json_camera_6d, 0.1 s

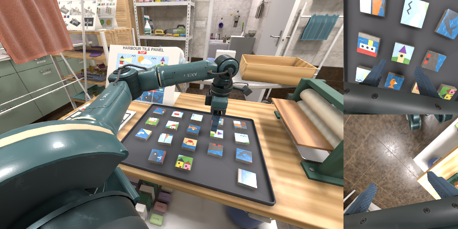R 486 143 -36, 0 83 56, -66 -42 62, 110. L 162 30 549, 0 83 55, -26 53 -80, 62. Base. Head 49 34. Camera 1196, 0 -83 -56
{"right": {"position": [0.486, 0.143, -0.036], "rotation": [-0.751, 0.369, -0.548, -0.661, -0.418, 0.624], "gripper": 0.110}, "left": {"position": [0.162, 0.030, 0.549], "rotation": [0.965, 0.143, -0.221, -0.263, 0.534, -0.804], "gripper": 0.062}, "base": [0.000, 0.000, 0.000], "head": [0.848, 0.592]}

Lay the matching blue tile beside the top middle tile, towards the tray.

{"right": {"position": [0.486, 0.143, -0.036], "rotation": [-0.751, 0.369, -0.548, -0.661, -0.419, 0.623], "gripper": 0.110}, "left": {"position": [0.225, 0.050, 0.541], "rotation": [0.965, 0.139, -0.224, -0.264, 0.537, -0.802], "gripper": 0.062}, "base": [0.000, 0.000, 0.000], "head": [0.847, 0.592]}
